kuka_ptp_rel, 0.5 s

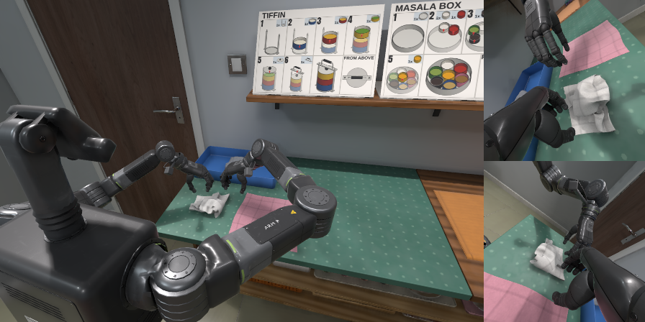R joints 91 39 -85 81 119 -62 -54, 544 -104 882, 1 10 -99, 5 99 10, 50, tips 15 14 125, 21 79 125, 4 80 125, -13 80 121, -27 81 109. L joints 63 24 -48 88 66 -76 -17, 555 55 833, 0 0 -100, -46 89 0, 39, tips 15 -20 124, 21 -74 125, 4 -75 125, -13 -73 122, -27 -76 109. Torso joints 216. Base. Camera -145 -432 1509, 77 32 -55, 34 -94 -7

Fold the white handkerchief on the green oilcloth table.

R: GRIP(49.9)
L: PTP_REL {A1 -2.94, A2 0.63, A3 -0.58, A4 8.51, A5 -15.93, A6 -1.93, A7 26.21}
L: GRIP(35.6)
L: SET_thumb({thumb_x -1.6, thumb_y 7.1, thumb_z 1.7})
L: SET_index({index_x 0.5, index_y -2.6, index_z -0.2})
L: SET_middle({middle_x 0.0, middle_y 1.0, middle_z 0.0})
L: SET_little({little_x 0.0, little_y 0.3, little_z 0.0})
